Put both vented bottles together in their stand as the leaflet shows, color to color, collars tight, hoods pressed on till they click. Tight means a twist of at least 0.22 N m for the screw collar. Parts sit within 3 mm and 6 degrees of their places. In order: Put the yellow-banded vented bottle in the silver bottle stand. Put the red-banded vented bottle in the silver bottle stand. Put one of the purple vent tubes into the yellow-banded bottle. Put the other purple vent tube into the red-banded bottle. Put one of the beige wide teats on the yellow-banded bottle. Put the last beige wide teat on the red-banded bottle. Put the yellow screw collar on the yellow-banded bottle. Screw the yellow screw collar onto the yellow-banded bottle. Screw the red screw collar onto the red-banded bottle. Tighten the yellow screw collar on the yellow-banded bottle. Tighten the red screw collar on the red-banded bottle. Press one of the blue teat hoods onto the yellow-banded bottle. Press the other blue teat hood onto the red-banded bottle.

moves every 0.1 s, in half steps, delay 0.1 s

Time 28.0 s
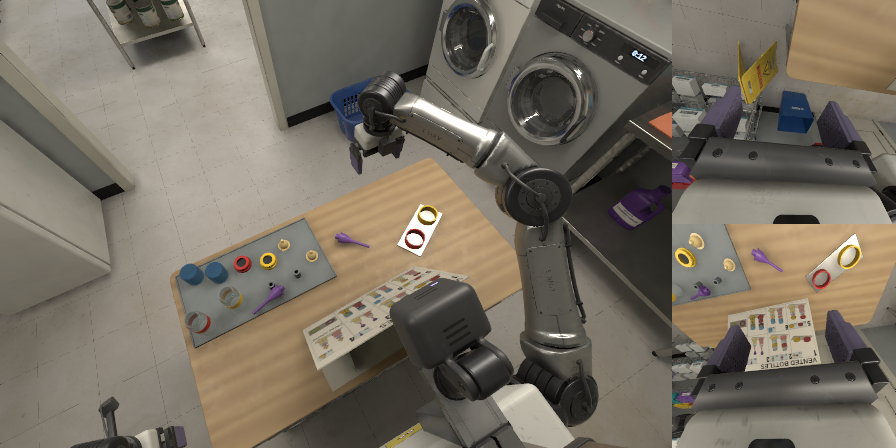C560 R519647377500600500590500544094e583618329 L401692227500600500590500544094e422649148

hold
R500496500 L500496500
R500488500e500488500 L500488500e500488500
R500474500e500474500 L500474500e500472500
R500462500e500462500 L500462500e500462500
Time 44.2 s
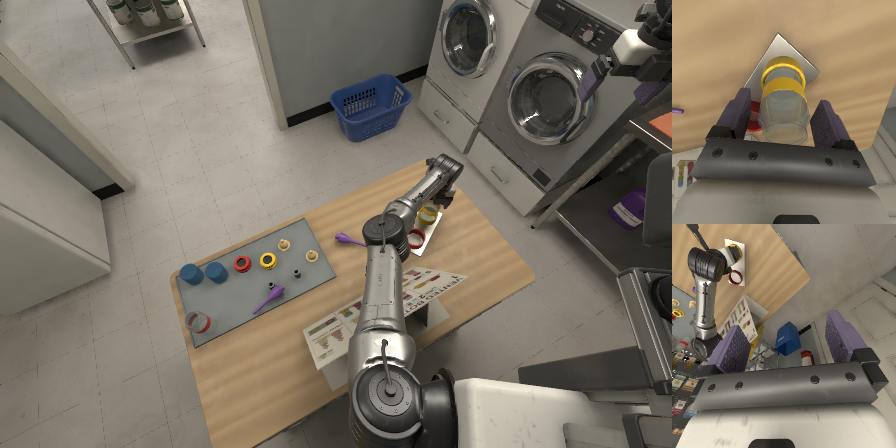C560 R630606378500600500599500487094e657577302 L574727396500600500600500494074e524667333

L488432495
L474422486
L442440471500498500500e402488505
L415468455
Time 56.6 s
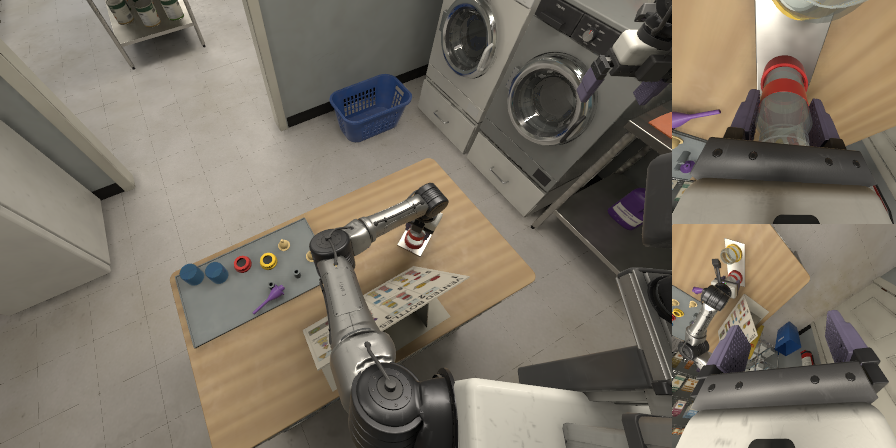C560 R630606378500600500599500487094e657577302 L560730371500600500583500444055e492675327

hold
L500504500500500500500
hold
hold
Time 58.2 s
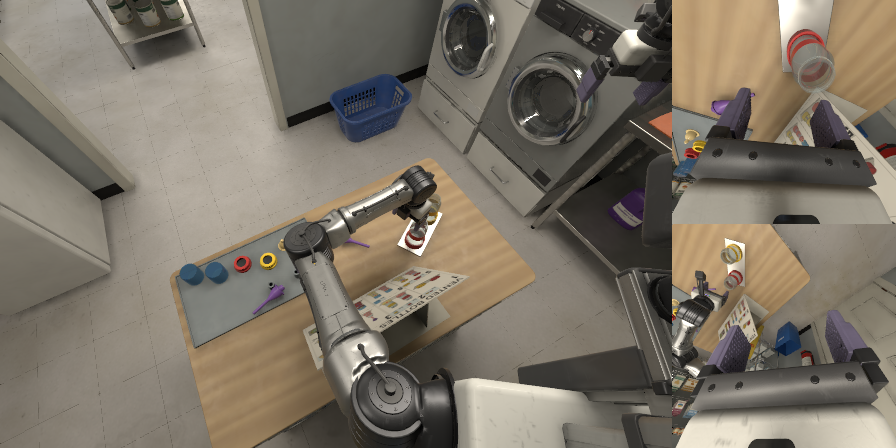C560 R630607378500600500599500487094e657577302 L544711373503600503565500424074e473664325

L425520506503538495500
L427522505503538495500
L429520505503538495500
L431520504503538495500
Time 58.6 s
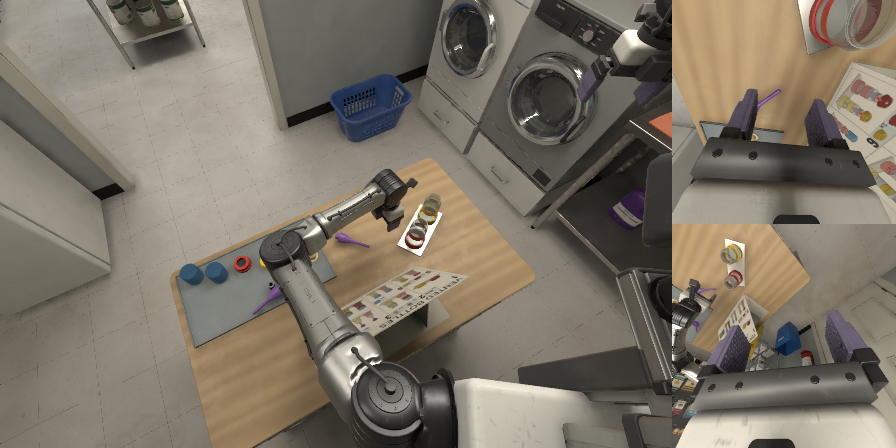C560 R630606378500600500599500487094e657577302 L530714374507600504545500411056e464664320

L431520504503538495500
L429520505501536494500
L427520505501536494500
L427520505501538494500
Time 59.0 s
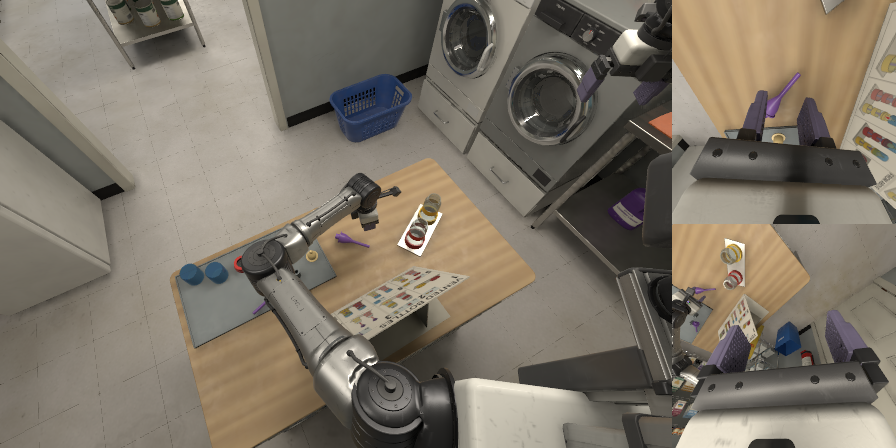C560 R630606378500600500599500487094e657577302 L514719375513599502516500401039e453662312

L425522504501538496500
L421524505501538496500
L425528504501536494500
L431532502499532494500
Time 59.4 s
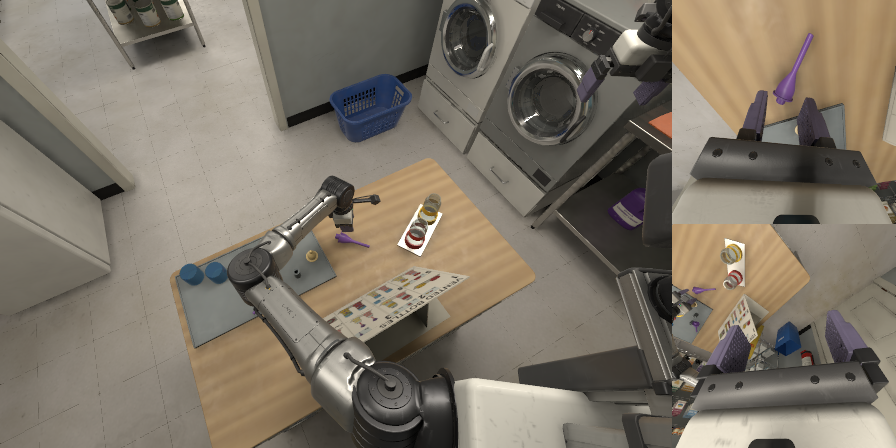C560 R630606378500600500599500487094e657577302 L498724376517599498488500401039e448662307

L447536503499526496500
L470534503500518498500
L488530501500510500500
L498522499e505504503
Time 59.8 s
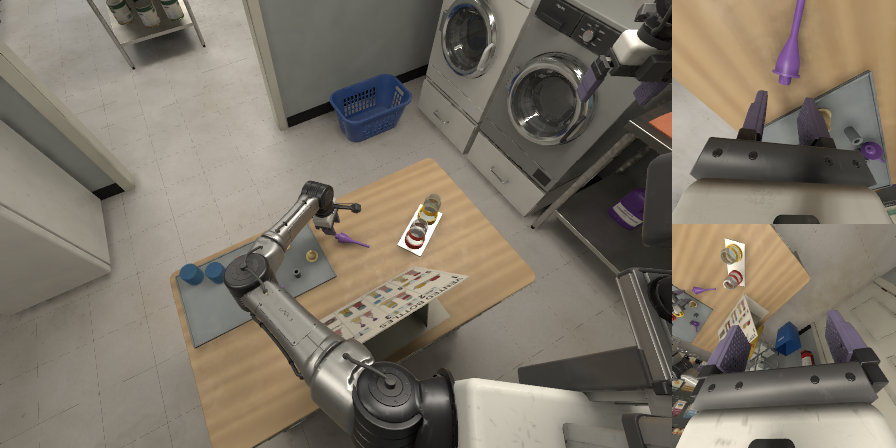C560 R630606378500600500599500487094e657577302 L488731376519598494472500404039e448664307

L500514500e503498503
L500508502
L500506500
hold
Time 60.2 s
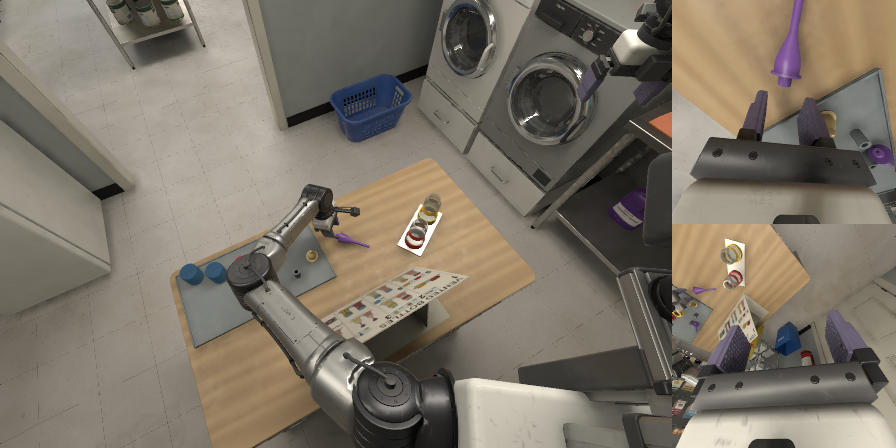C560 R630606378500600500599500487094e657577302 L488734376519598494471500404039e449664307

hold
hold
L504518501
L506536501
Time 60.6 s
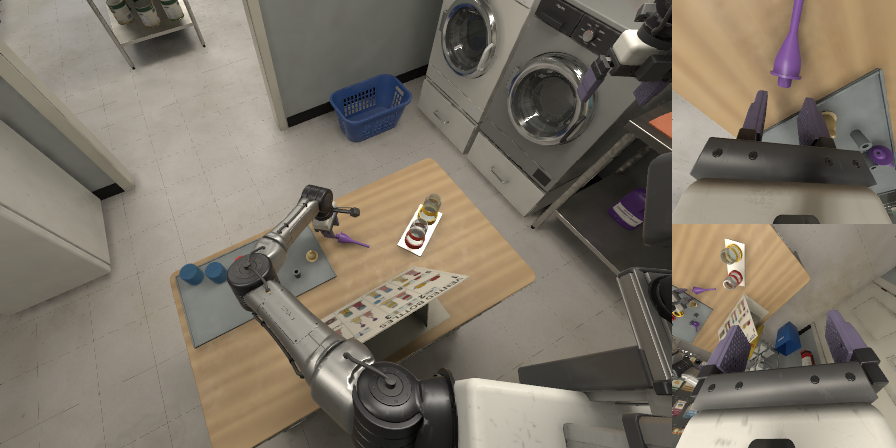C560 R630606378500600500599500487094e657577302 L488735376519598495471500404039e449665307

L508548498
L501548498
L500540498
L500528500
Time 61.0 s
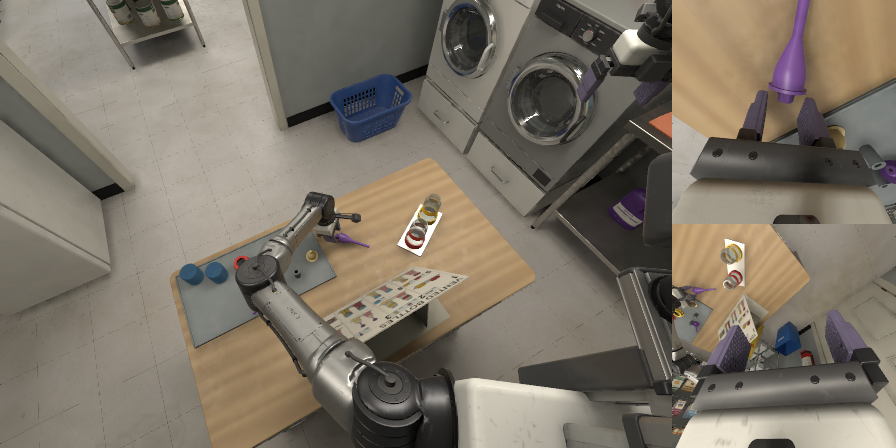C560 R630606378500600500599500487094e657577302 L489744376519598494471500404039e452668308

L500514500
hold
L498500500
L500500500500500500461
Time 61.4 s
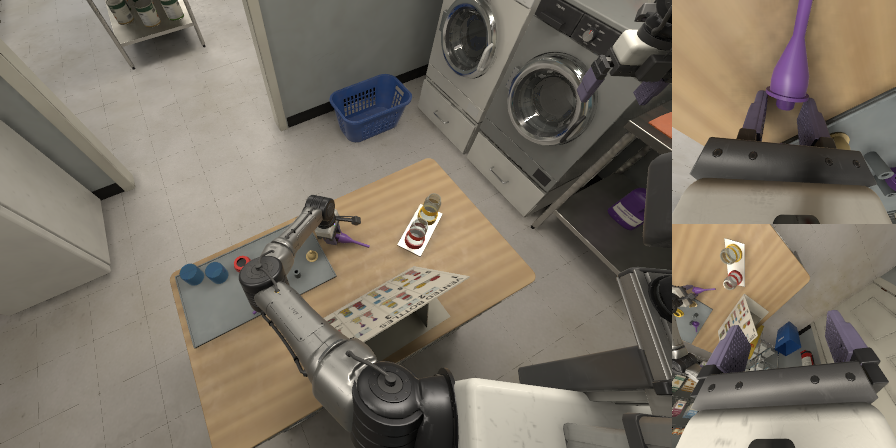C560 R630606378500600500599500487094e657577302 L489747376519598494471500404039e453670308

hold
L500500500
hold
hold
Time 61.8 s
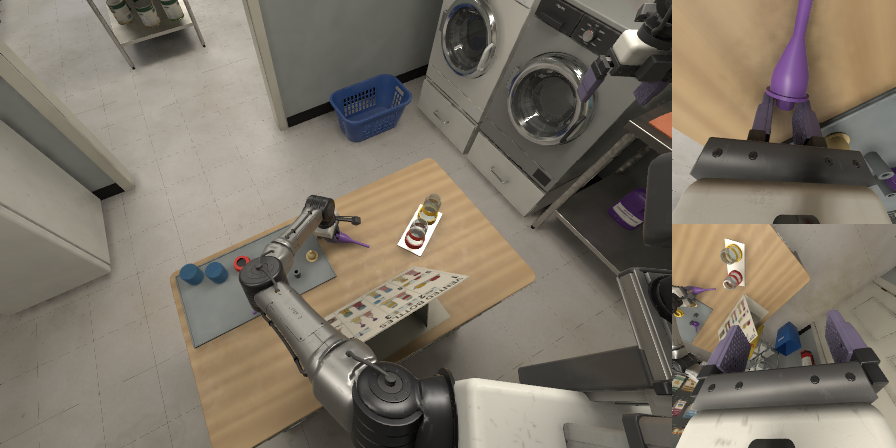C560 R630606378500600500599500487094e657577302 L489747376519598494471500404018e453670308

hold
hold
hold
L500478500
L500454502500502502500
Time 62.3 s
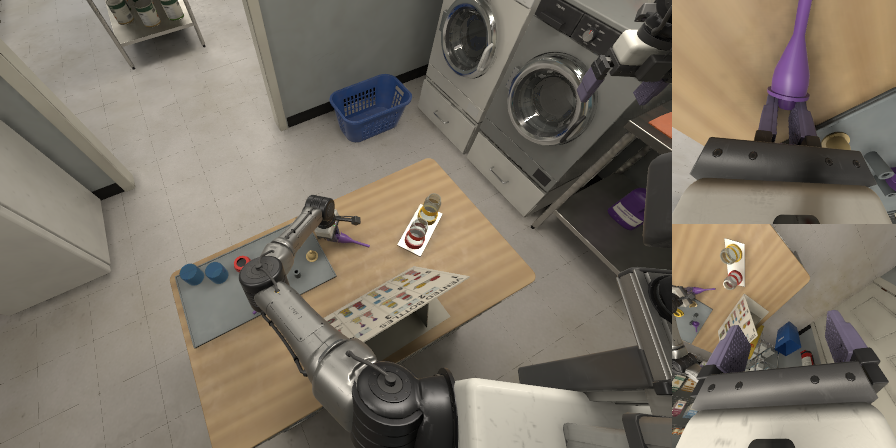C560 R630606378500600500599500487094e657577302 L489747376519598494471500404017e453670308

L503424503504506509500
L507408504507512519500
L520400505509518527500
L531404509509520531500e502454524
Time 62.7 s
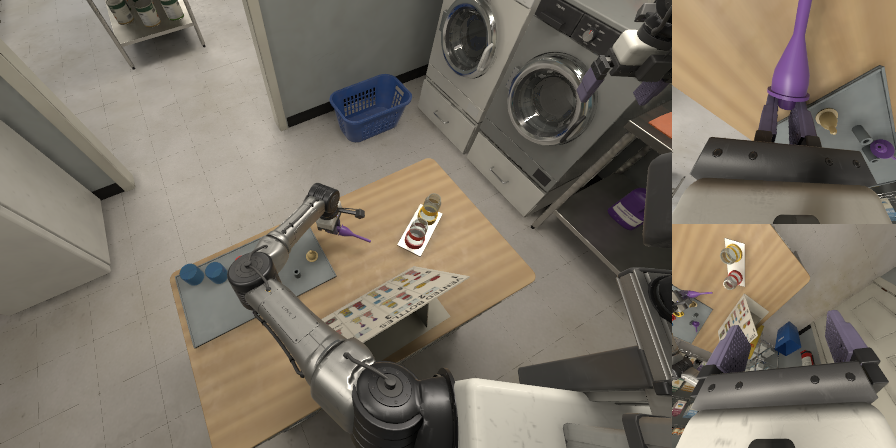C560 R630607378500600500599500487094e657577302 L491727377506600498463501407017e449662308

L544412512511520530500
L551420514513520530500
L555430515515520529500
L560436516517520529500
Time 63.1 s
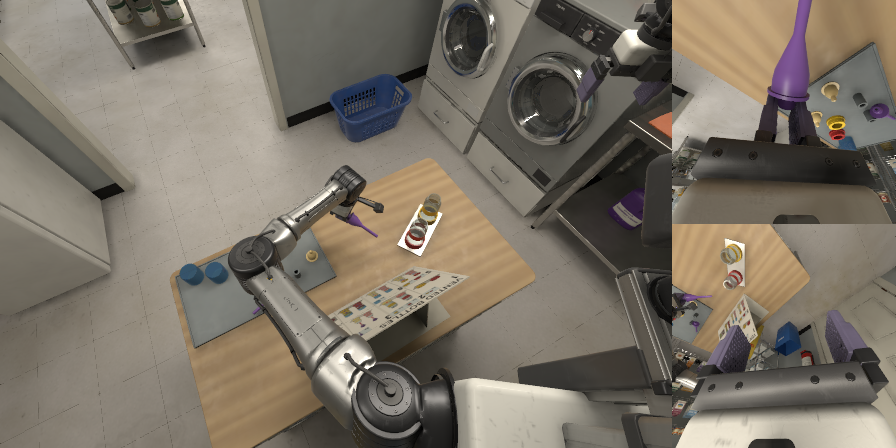C560 R630606378500600500599500487094e657577302 L499712379487599507452500412017e451656313

L564440517517520527500
L566444519519520526500
L568450518519520526500
L570454518521520526500
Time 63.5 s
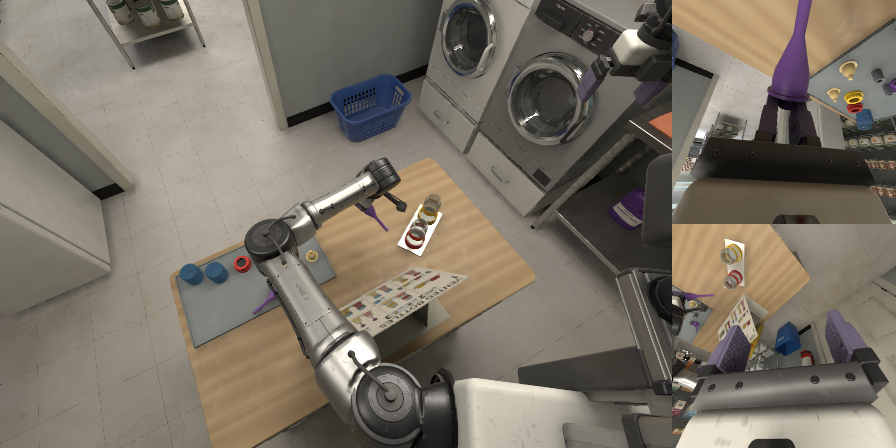C560 R630606378500600500599500487094e657577302 L514698383469592525438500422017e463651324

L573456519523520525500
L575456521522520523500
L575458521522520523500
L577460520524520523500e561474530
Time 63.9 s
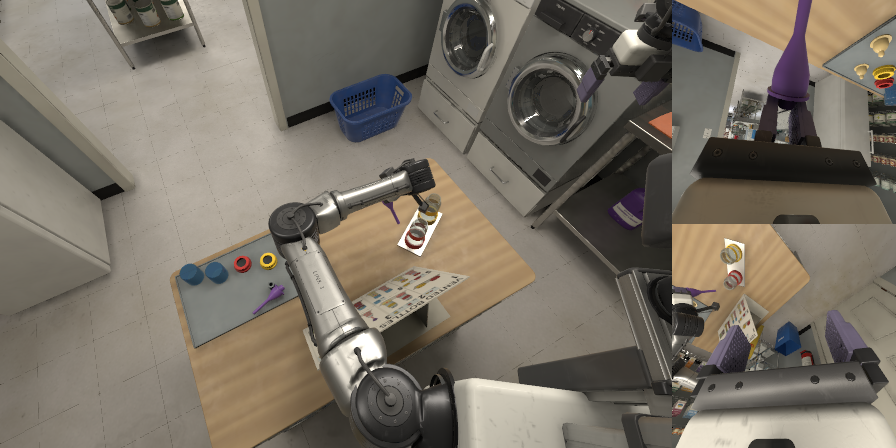C560 R630606378500600500599500487094e657577302 L530689387458579544427500431017e476647331

L579460520526520521500
L581458521525520519500
L584458523525520519500
L586458522528522520500
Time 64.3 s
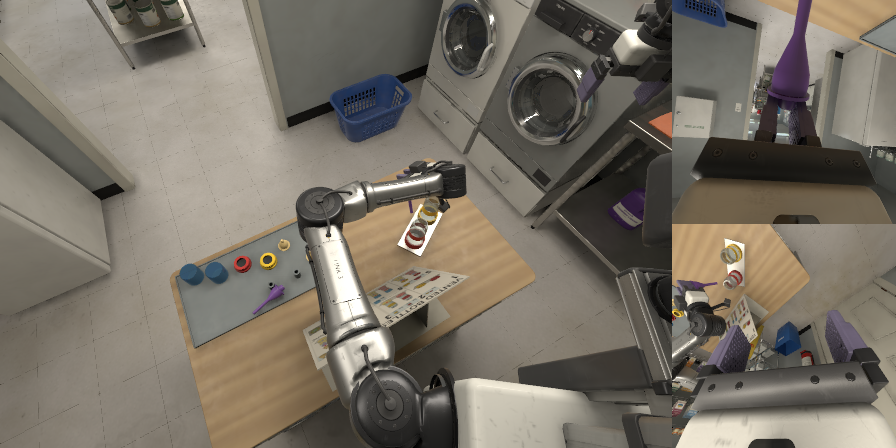C560 R630606378500600500599500487094e657577302 L547680392456563564418500443017e490642337

L590458521529522518500
L593462521529520516500
L592480521526518512500
L580500518523516511500
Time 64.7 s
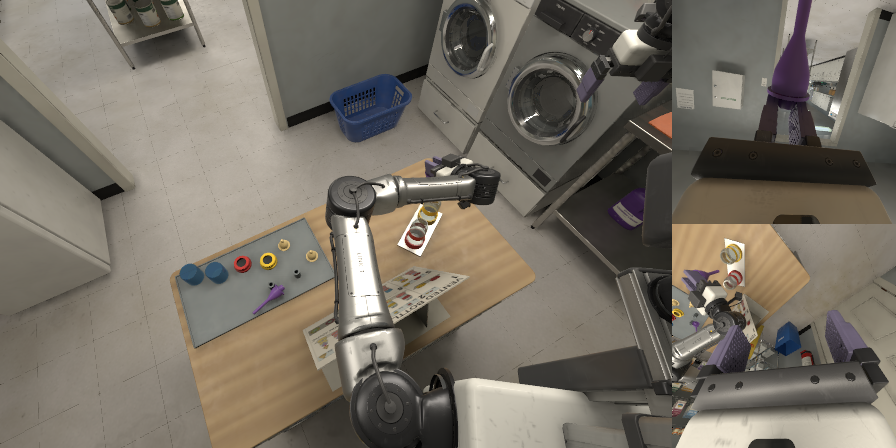C560 R630606378500600500599500487094e657577302 L566673397460543581411500455017e507639340

L552520510516512508500
L524530505512508505500
L505528503
L500520500
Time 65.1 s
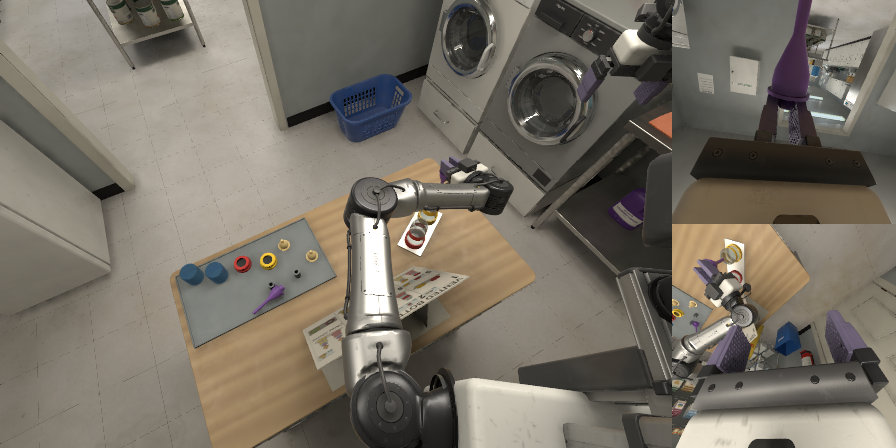C560 R630606378500600500599500487094e657577302 L573678398463534587408500461017e513642340

L500512500
L500510500
hold
hold
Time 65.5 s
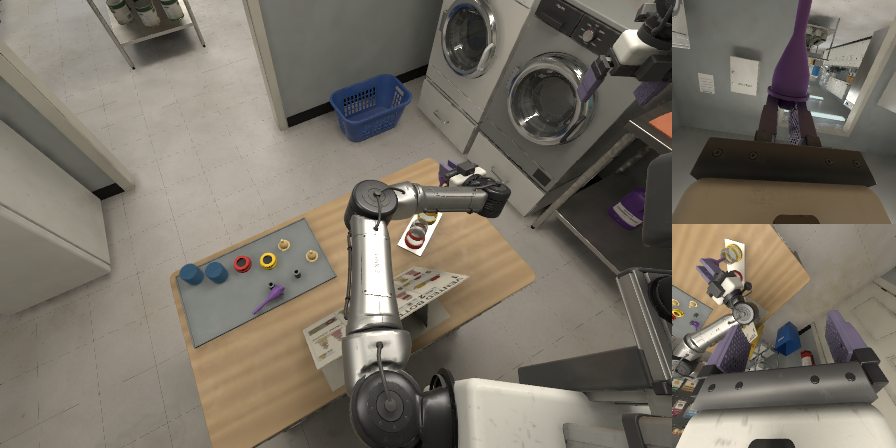C560 R630606378500600500599500487094e657577302 L573680398463534587408500461017e513644340

hold
L498520499
L496540499
L498562499e509528496
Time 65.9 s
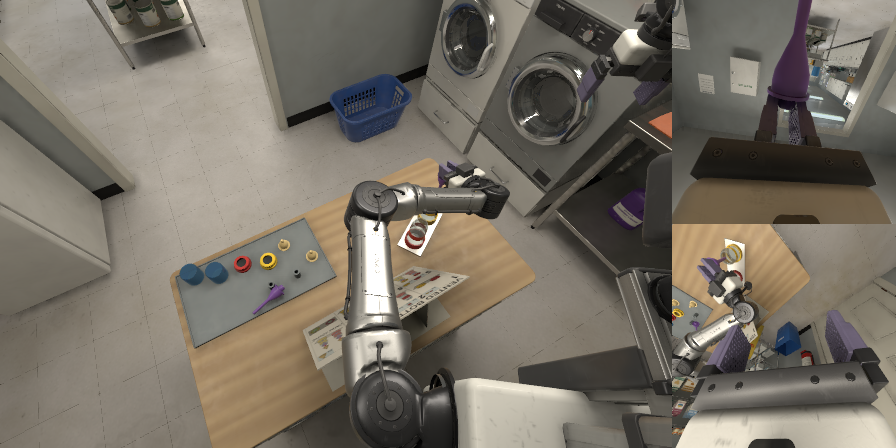C560 R630606378500600500599500487094e657577302 L573684398463534586408500461017e514646339

L500570500
L500576500
L500576498
L500566498
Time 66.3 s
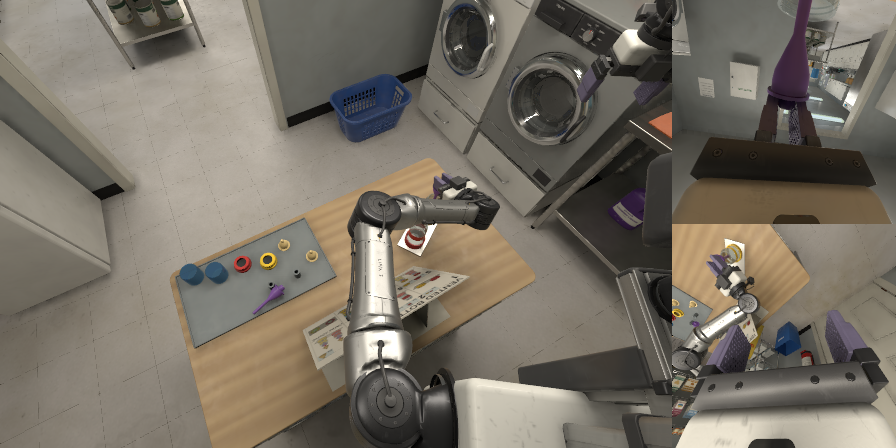C560 R630606378500600500599500487094e657577302 L573699398463534586408500461017e516654338

L502552500
L502538500
L500532500
L498524500
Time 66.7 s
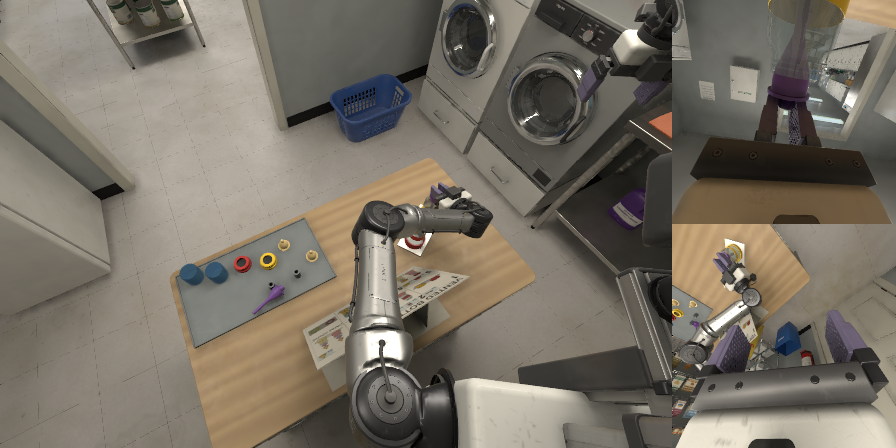C560 R630606378500600500599500487094e657577302 L573708398463534586408500461017e518659336

L498518500
L500510500
hold
hold
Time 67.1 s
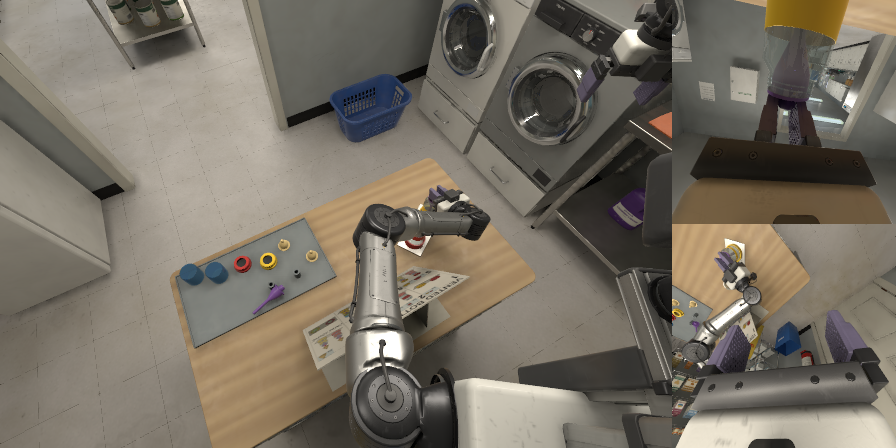C560 R630606378500600500599500487094e657577302 L573711398463534587408500461017e519661336

L502502500500500500519
hold
hold
hold
hold
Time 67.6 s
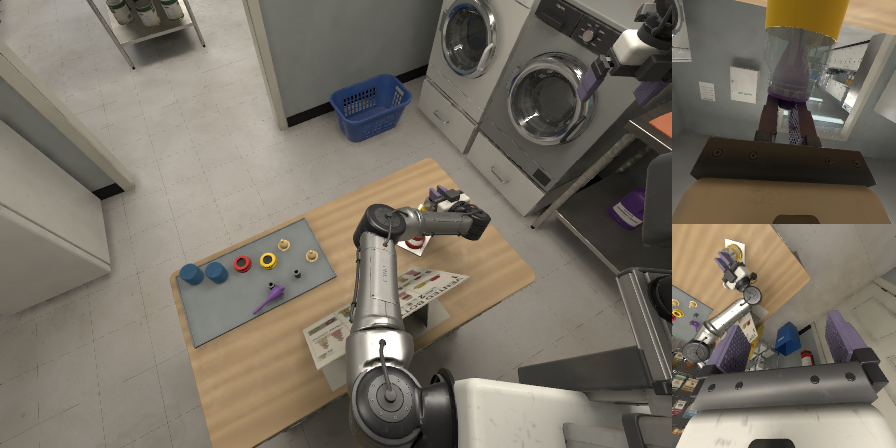C560 R630606378500600500599500487094e657577302 L573711398463534586408500461017e519661335

hold
hold
hold
L498488500
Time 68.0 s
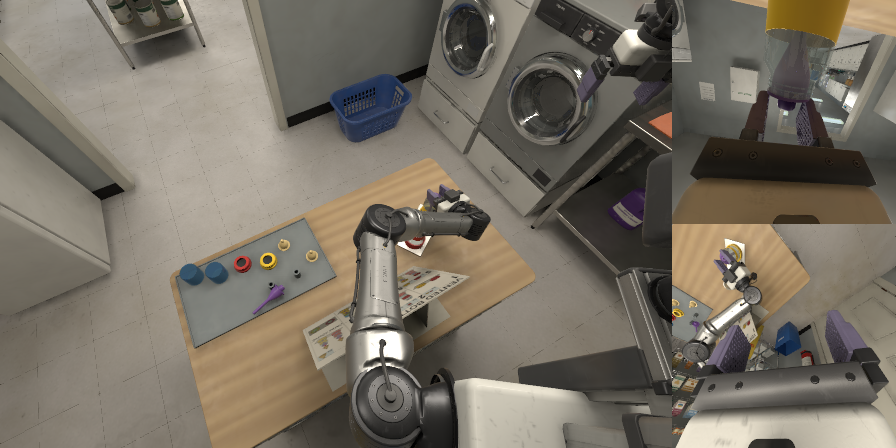C560 R630606378500600500599500487094e657577302 L573711398463534586408500461036e519661335

L498468499498498499500
L477458489495492497500
L444468472490480494500
L416486459486470493500e437488503
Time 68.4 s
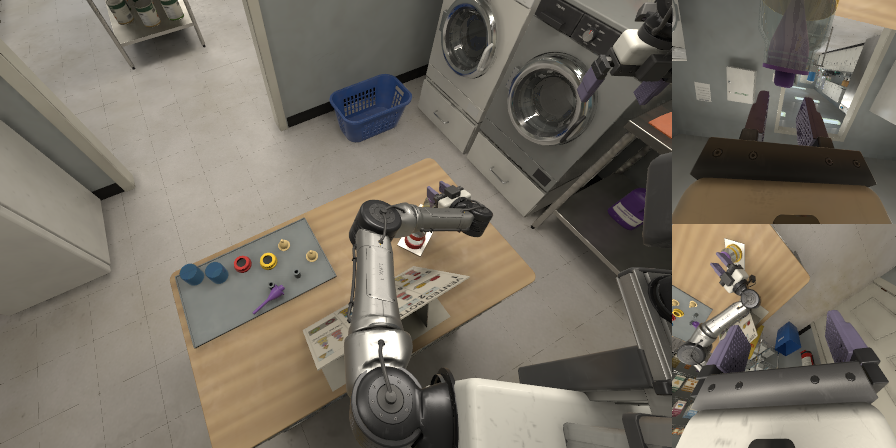C560 R630606378500600500599500487094e657577302 L568704395458538583411500455036e513658337

L406502453484466492500e434498498
L408512452485464489500e434510491
L410518452485464489500e435516487
L413518453485464489503
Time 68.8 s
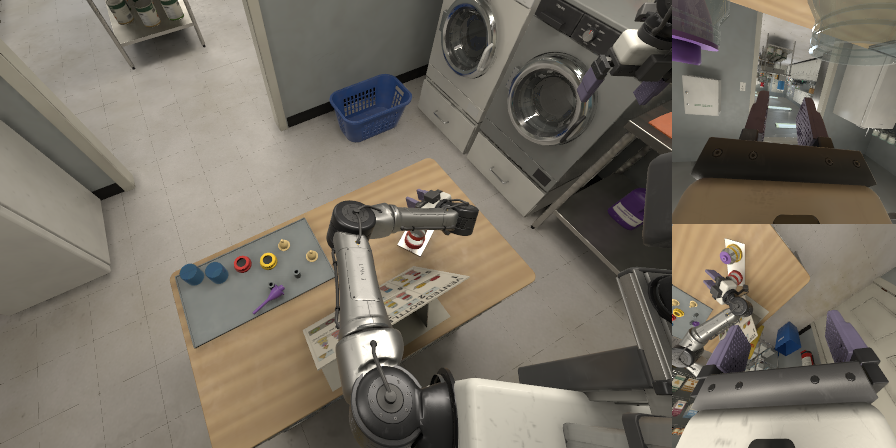C560 R630606378500600500599500487094e657577302 L549706385443550566424500435036e499659335

L415518457487464487500
L419518456488464486500
L421518455488466486500e440502484
L424516457488466484500e441482487
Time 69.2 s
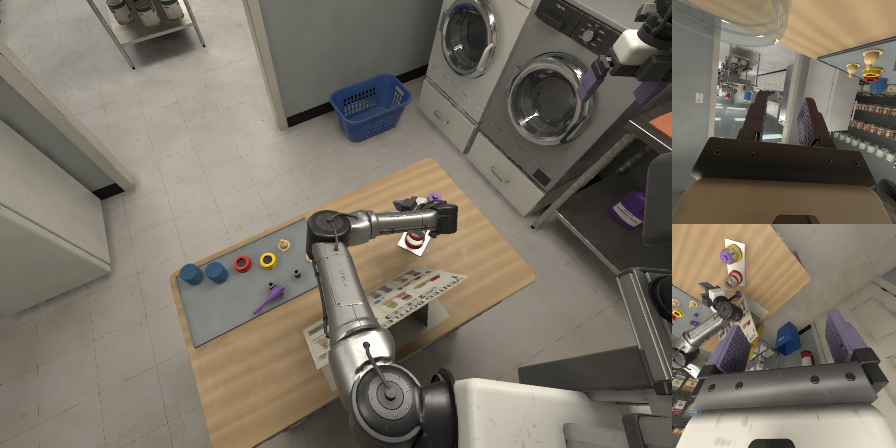C560 R630607378500600500599500487094e657577302 L532710376435561545443500418039e486661332

L425512461490464484500e442468489
L427514460492464483500e441468486
L428514458492466483500e440466484
L428514458494466483500e440466480
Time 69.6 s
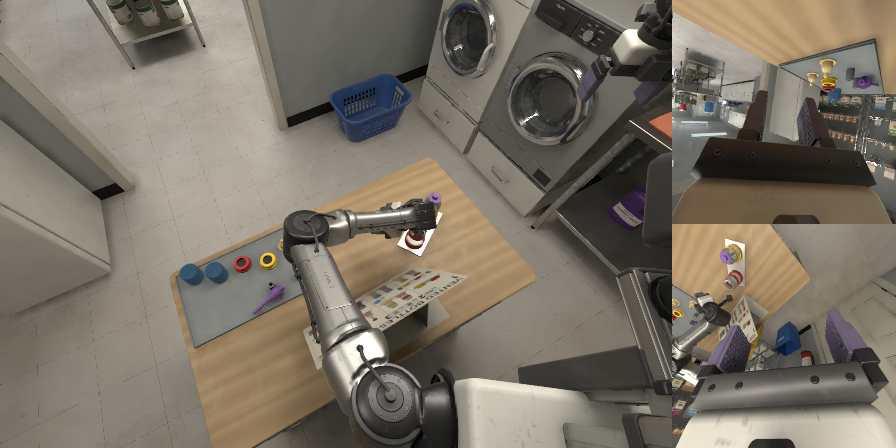C560 R630606378500600500599500487094e657577302 L516712367434571525465500406039e474655329

L428514460494464483500e439468476
L431514461496464483500e437480468
L431514461497466480500
L430514459497466480500
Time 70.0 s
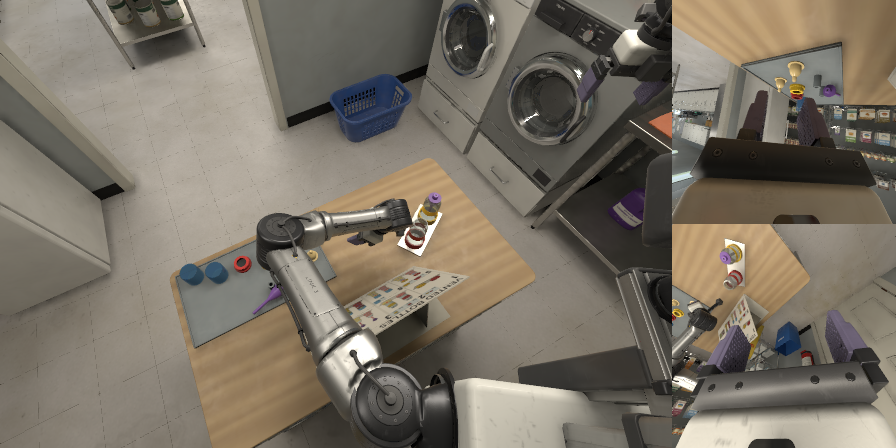C560 R630606378500600500599500487094e657577302 L501715359440580507490501401039e460650322

L428514460498466482500
L431512461500466482500
L431512461502466481500
L428514460504466483500
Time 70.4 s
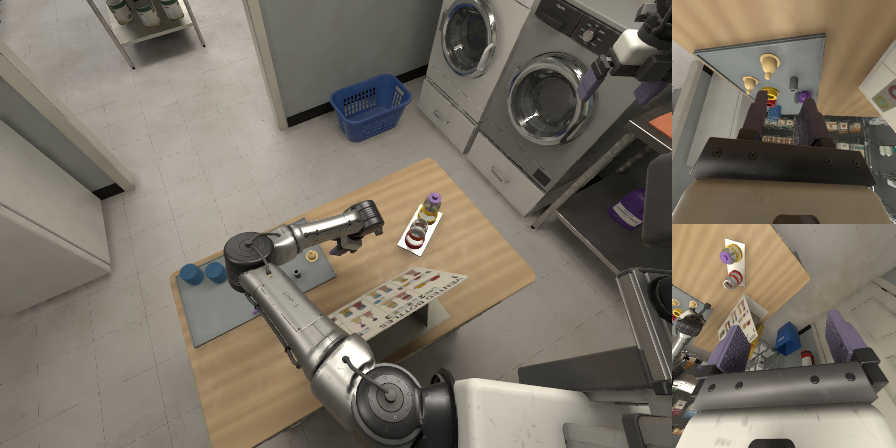C560 R630606378500600500599500487094e657577302 L487718351452588493515500401039e446650310

L427514460504466483500
L425514461504466483500
L425514461506466482500
L422514459508466482500
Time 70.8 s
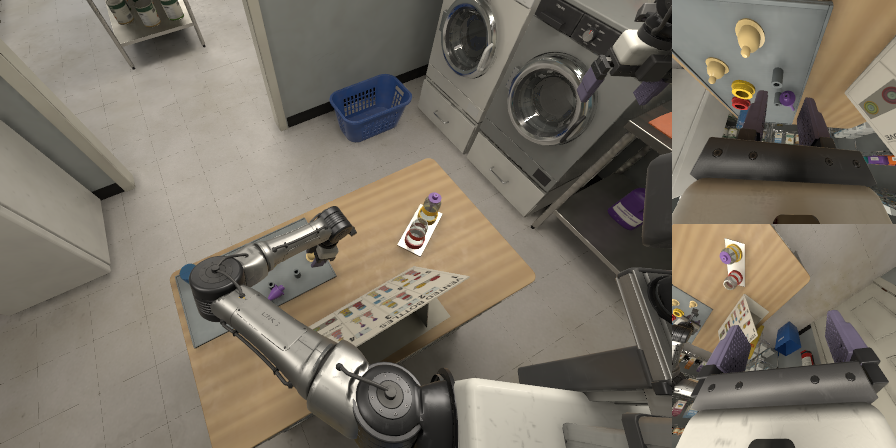C560 R630606378500600500599500487094e657577302 L471721342466593486539500408039e434647294

L420516458508466484500
L420520458509468486500
L425526461509470487500
L439530470508476490500
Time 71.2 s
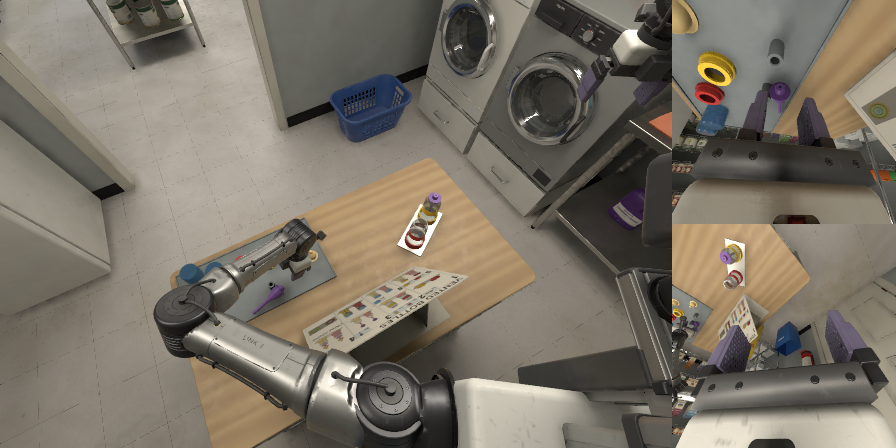C560 R630606378500600500599500487094e657577302 L455725334480597486559500420039e425643279

L463532482504484493500
L486528493503492495500
L498524499501496498500
L500516500
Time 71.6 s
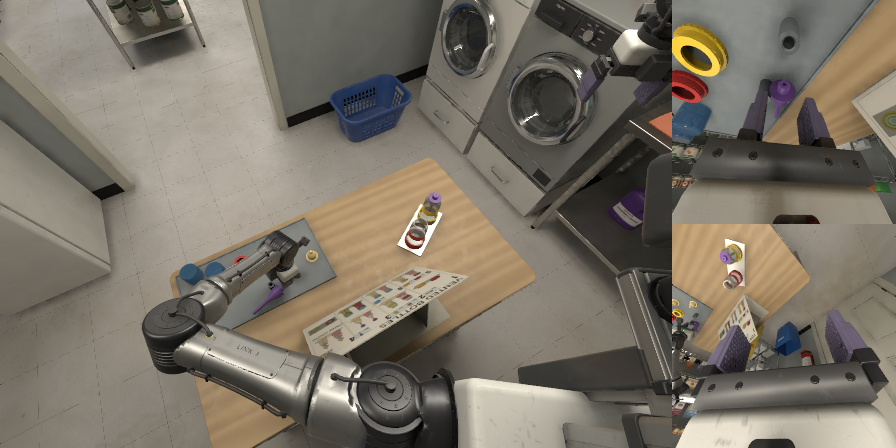C560 R630606378500600500599500487094e657577302 L450731331485598487566500425039e424642276

L500510500
L500506500
hold
hold
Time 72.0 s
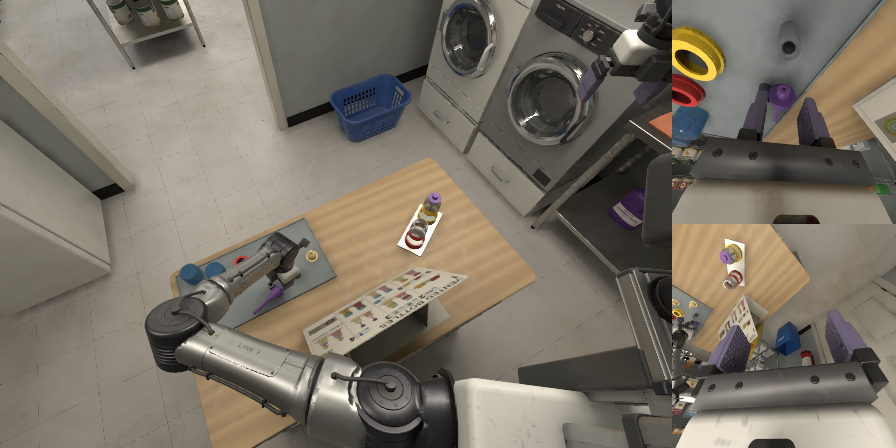C560 R630606378500600500599500487094e657577302 L450733331485598487566500425039e425643276

hold
L500518500
L500538500
L502548500
L502546500
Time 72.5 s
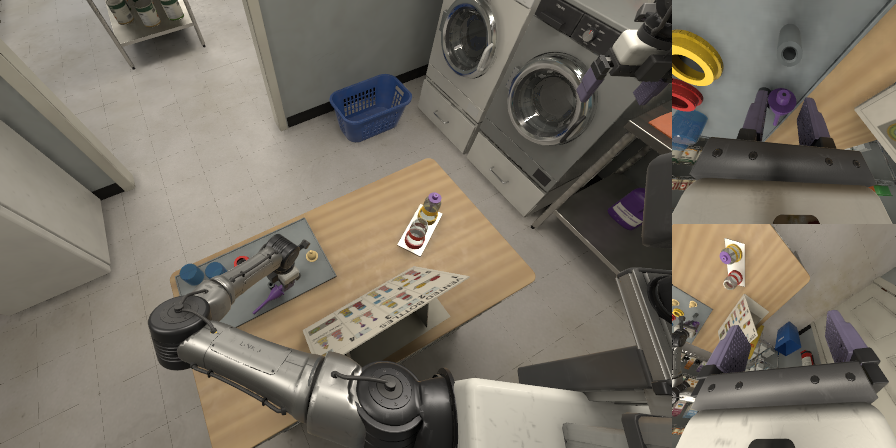C560 R630606378500600500599500487094e657577302 L450738331485598487566500425039e426646279

L500538500
L500528500
L500514500
hold
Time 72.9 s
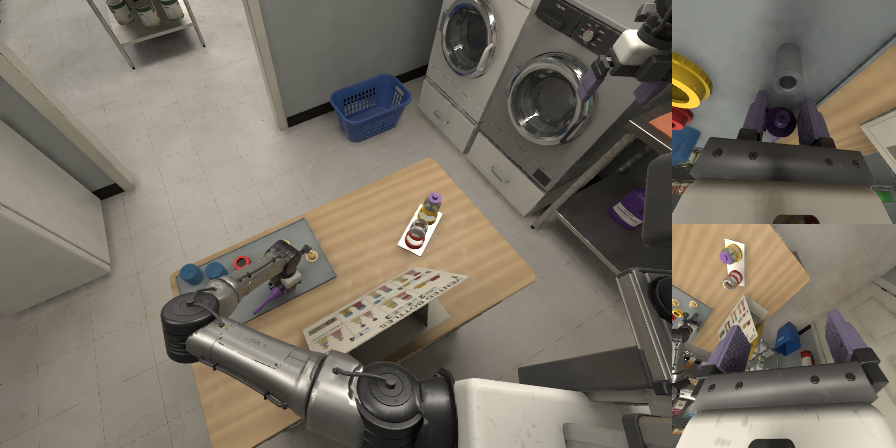C560 R630606378500600500599500487094e657577302 L450745331485598487566500425039e427648281

hold
L500500500500500500461
hold
hold
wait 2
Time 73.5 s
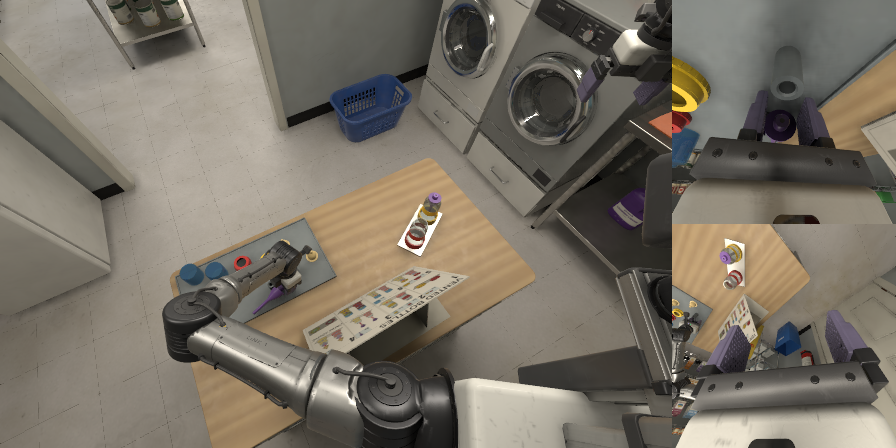C560 R630606378500600500599500487094e657577302 L450745331485598487566500425034e427649281

hold
hold
hold
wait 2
L500476500
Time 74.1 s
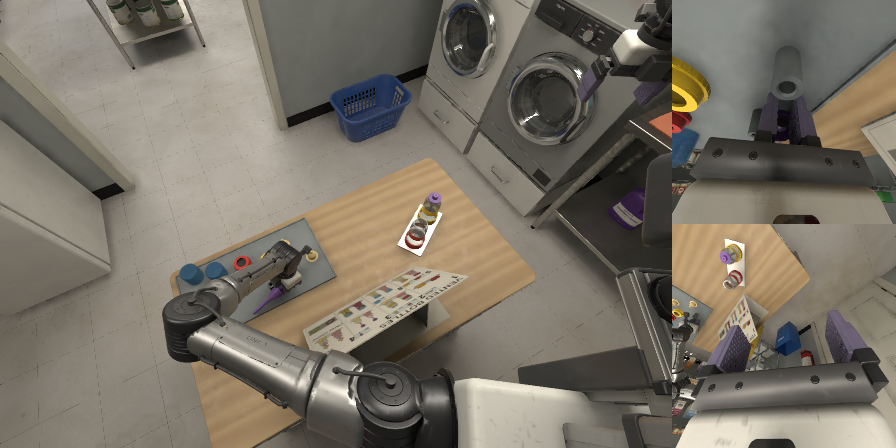C560 R630606378500600500599500487094e657577302 L450745331485598487566500425017e427649281

L504452501502500500500
L525434510506502492500
L552428520513502485500
L577432531518504479500
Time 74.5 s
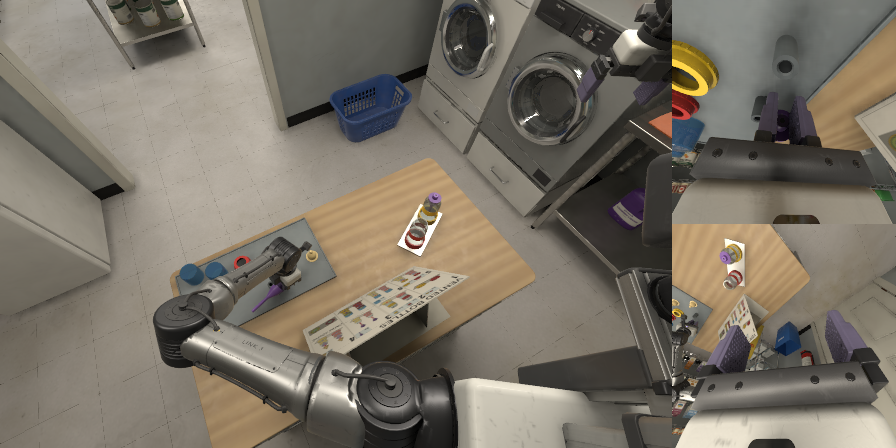C560 R630607378500600500599500487094e657577302 L452737332487599489566500424017e425645278

L591440536521504476500
L600446539521504474500
L602448539522504472500
L600450538522504470500e507496519
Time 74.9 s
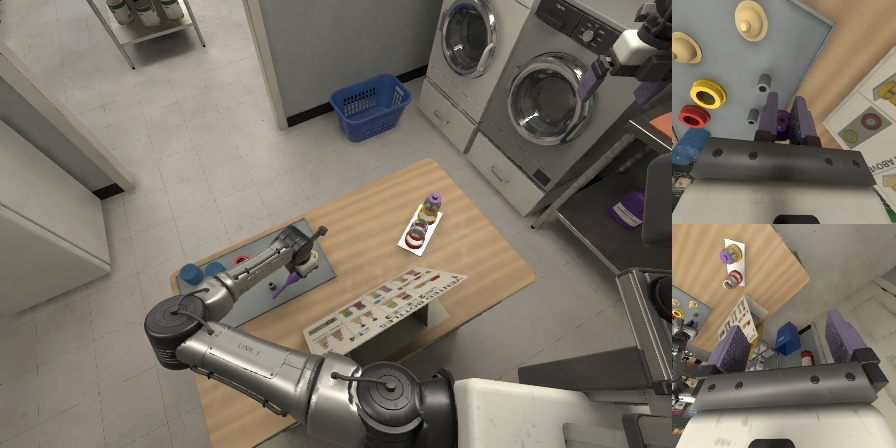C560 R630606378500600500599500487094e657577302 L473722340505600505563500423017e425643278

L600448538523504470500
L600446539523506470500
L602446539523506470500
L602446537523506468500
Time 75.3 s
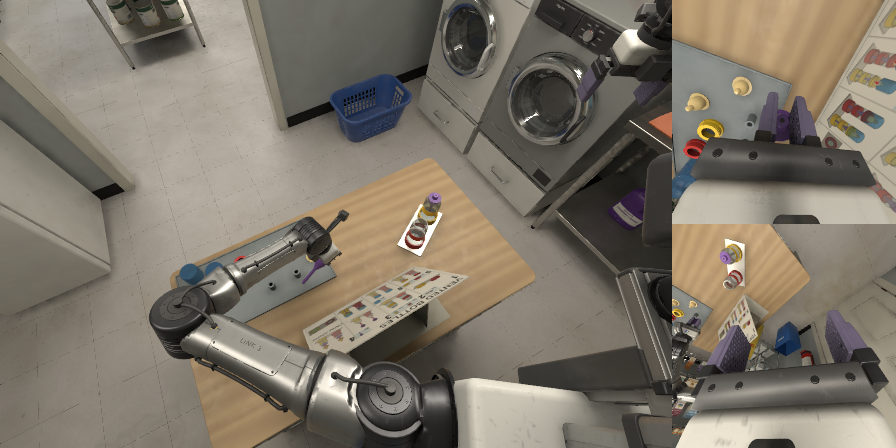C560 R630606378500600500599500487094e657577302 L494711348527594521560500420017e427643283

L602446537523504468500
L602444537525504467500
L600444538523504468500
L599444536523506468500e524512541
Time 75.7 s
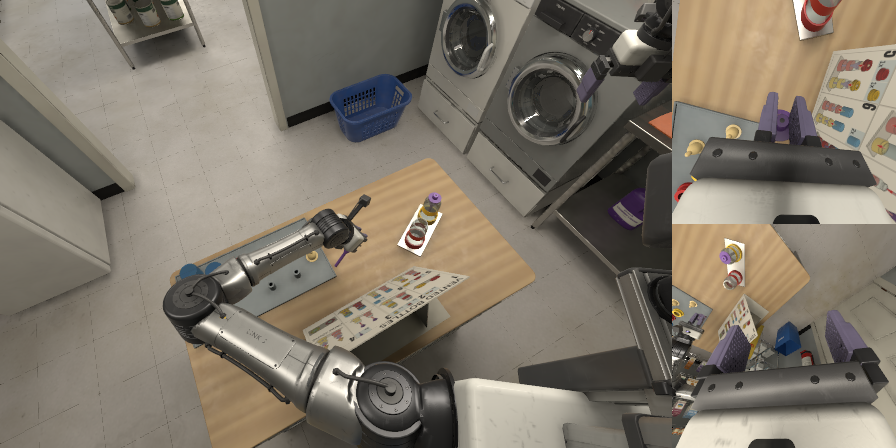C560 R630606378500600500599500487094e657577302 L515700356548580535558500419017e431646291

L600442538523506468500
L599442536521504468500
L599444536519504469500
L597444536520504471500
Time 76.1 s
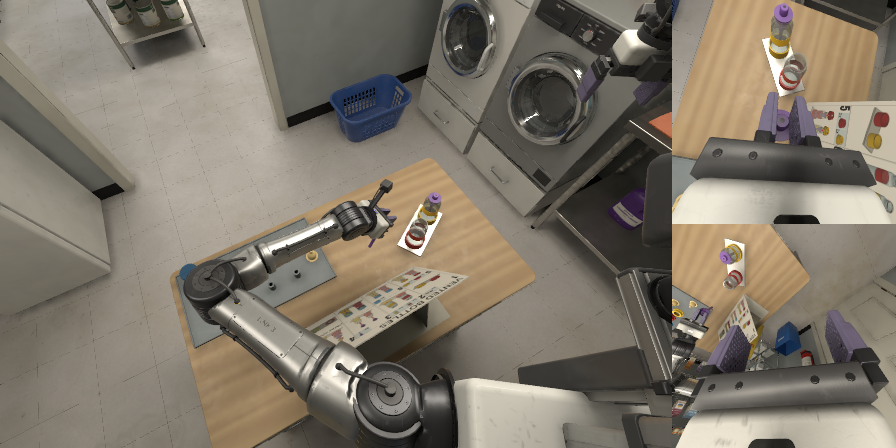C560 R630606378500600500599500487094e657577302 L536688363566561544555500417017e438651301

L597446536518504473500
L592452533517504475500
L583462529515502478500
L560486520510502483500
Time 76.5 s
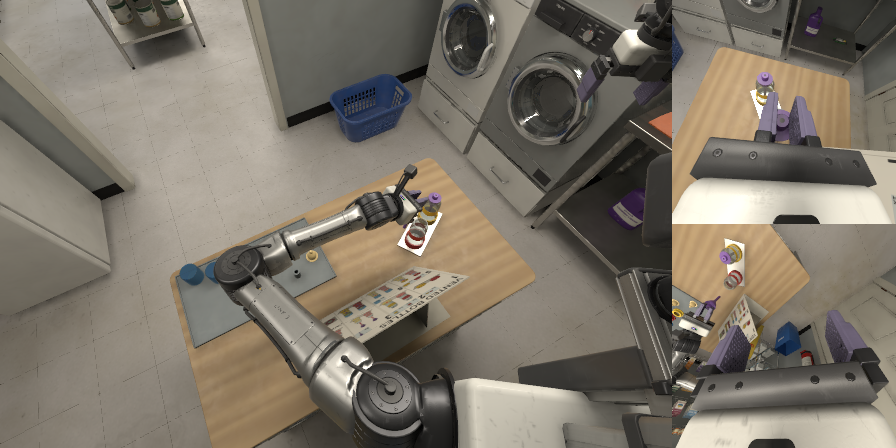C560 R630606378500600500599500487094e657577302 L554678370576544547553500415017e447656309

L536510514505500488500
L516520506503500495500
L504520501
L500514500
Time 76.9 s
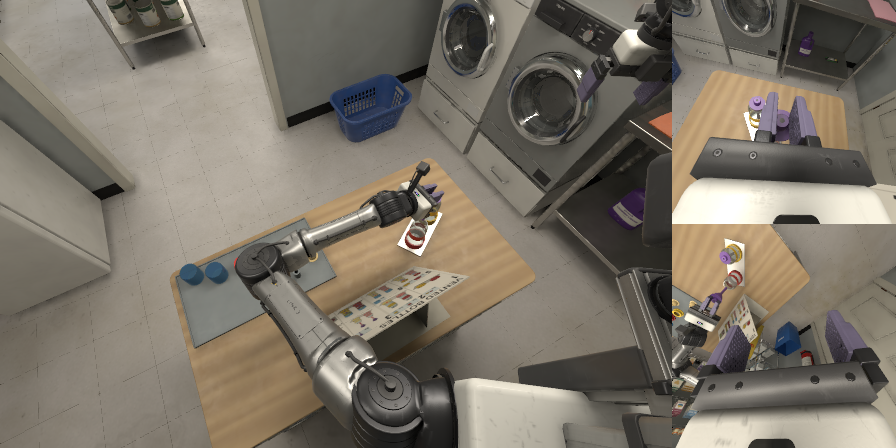C560 R630606378500600500599500487094e657577302 L563678373580534549552500415017e454663312

L498510500
hold
hold
hold
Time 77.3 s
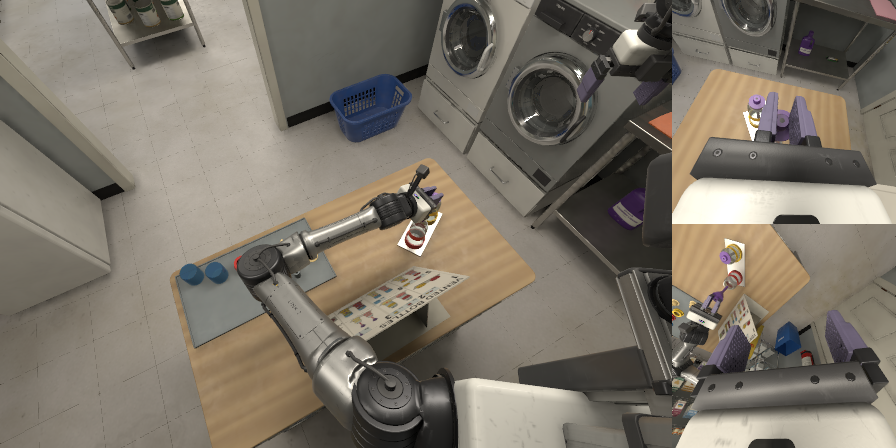C560 R630606378500600500599500487094e657577302 L563680373580534549552500415017e454664312

L500520500
L500540500
L500562498
L500570500
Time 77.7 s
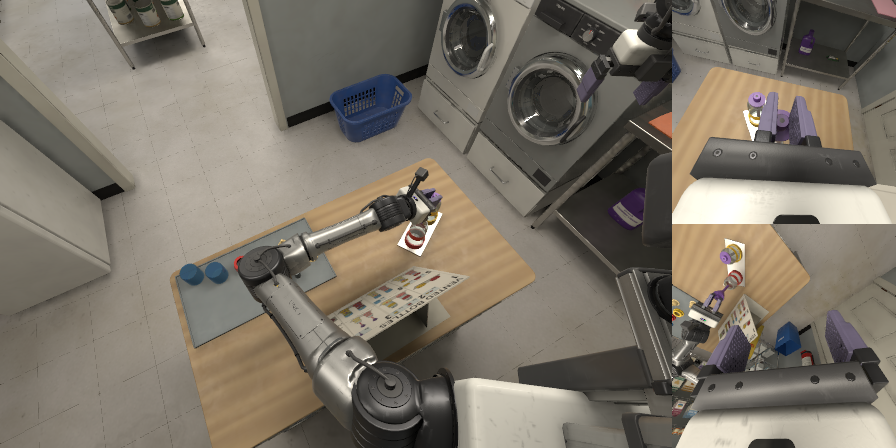C560 R630606378500600500599500487094e657577302 L563684373580534549552500415017e454666311

L500576500
L500574500
L500566498
L498554500
